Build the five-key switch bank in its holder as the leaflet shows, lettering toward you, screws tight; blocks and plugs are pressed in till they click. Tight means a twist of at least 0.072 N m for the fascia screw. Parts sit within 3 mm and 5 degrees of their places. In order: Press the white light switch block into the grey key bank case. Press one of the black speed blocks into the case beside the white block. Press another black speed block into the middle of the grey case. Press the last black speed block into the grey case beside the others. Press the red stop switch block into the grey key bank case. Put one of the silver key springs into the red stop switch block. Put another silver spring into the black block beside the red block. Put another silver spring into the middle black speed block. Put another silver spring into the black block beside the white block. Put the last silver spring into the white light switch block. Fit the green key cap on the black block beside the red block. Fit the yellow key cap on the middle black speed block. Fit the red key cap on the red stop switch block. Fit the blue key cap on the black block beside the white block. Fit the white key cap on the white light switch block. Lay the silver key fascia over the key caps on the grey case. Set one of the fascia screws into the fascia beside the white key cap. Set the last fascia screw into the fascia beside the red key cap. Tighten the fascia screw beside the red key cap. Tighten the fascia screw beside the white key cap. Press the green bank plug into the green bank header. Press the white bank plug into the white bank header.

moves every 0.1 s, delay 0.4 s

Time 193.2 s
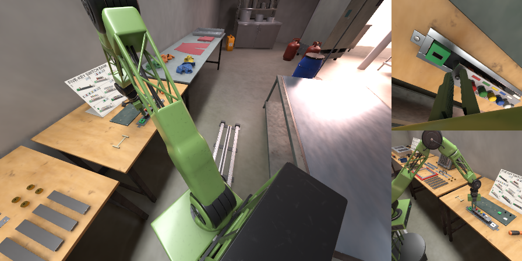C547 R403662437512599508446500584014e439509375

hold
hold
R500500500500503500493
R500500500500516500500
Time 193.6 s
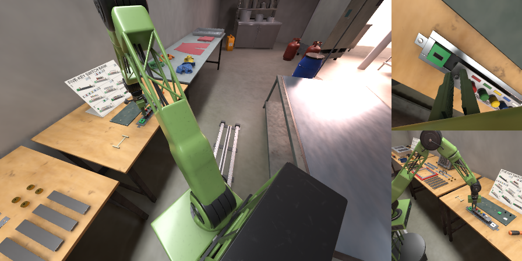C547 R403663437500600500446500584014e445508379

R500500500500531500500
R500500500500539500500
R500500500500540500500
R500500500500539500500
R500500500500539500500
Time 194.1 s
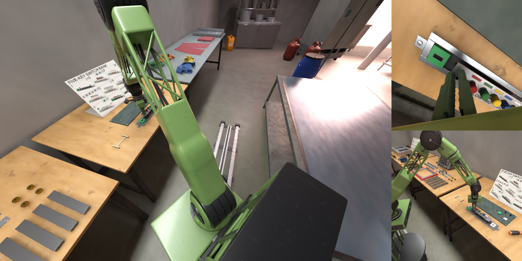C547 R403662437500600500454500589008e445508379

R500500500500540500500
R500500500500540500500
R500500500500540500500
R500500500500540500500
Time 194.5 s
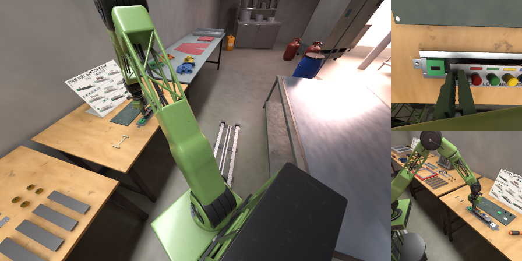C547 R403663437500600500510500599008e445508379

R500500500500540500500
R500500500500539500500
R500500500500539500500
R500500500500540500500
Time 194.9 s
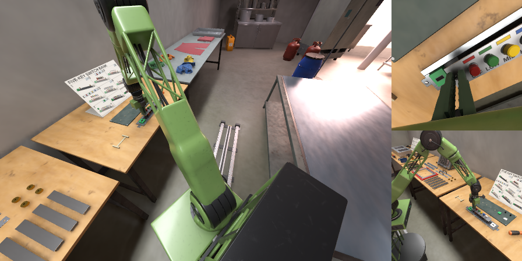C547 R403663437500600500564500577008e445508379

R500500500500540500500
R500500500500540500500
R500500500501539500500
R500500500501539500500
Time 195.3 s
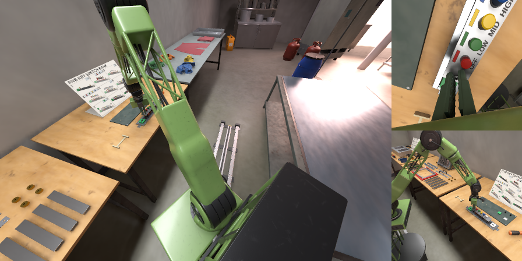C547 R403663437500600500596500529008e445508379

R500500500500540500500
R500500500500540500500
R500500500500540501500
R500500500500539501500
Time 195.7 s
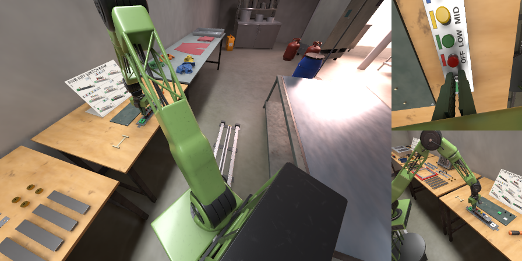C547 R403663437500600500593500463008e445508379

R501500500500539500500
R500500500500540500500
R500500500500540500500
R500500500500540500500
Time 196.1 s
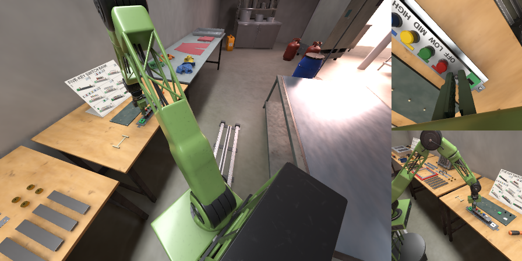C547 R403663437500600500563500422008e445508379

R500500500500540500500
R500500500500539500500
R500500500500539500500
R500500500500537500500
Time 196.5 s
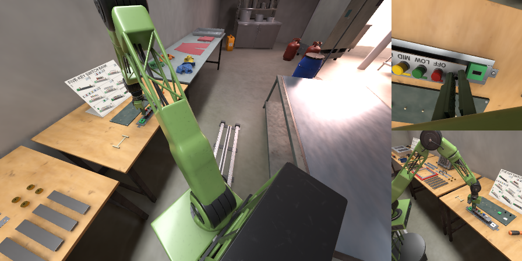C547 R403663437500600500509500400008e445508379

R500500500500524500500
hold
hold
hold
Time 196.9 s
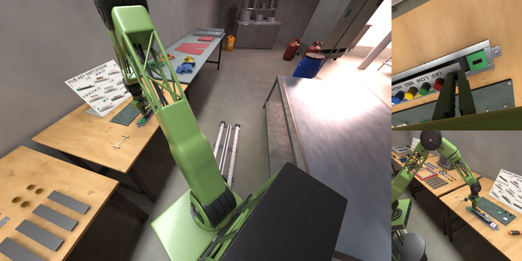C547 R403663437500600500452500412008e445508379

R500499500500483500505
R500499500500466500500
R500499500500459500500
R500500500500458500500
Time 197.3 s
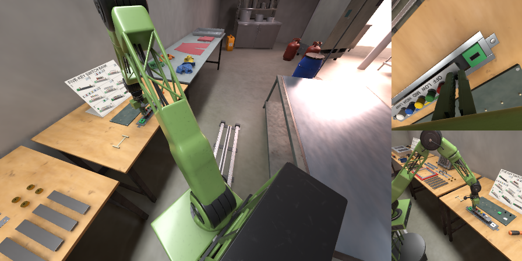C547 R403663437500600500435500424008e445508379

R500500500500458500500
R500500500500459500500
R500500500500459500500
R500499500500459500500
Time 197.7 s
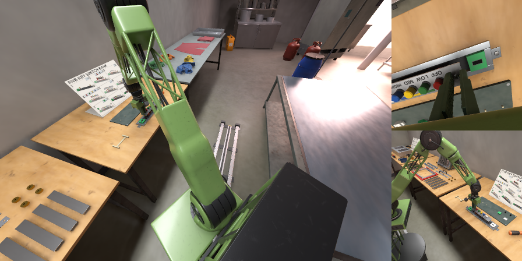C547 R403662437500600500476500403013e445508379

R500499500500459500500
R500500500500459500500
R500500500500458500500
R500500500500458500500
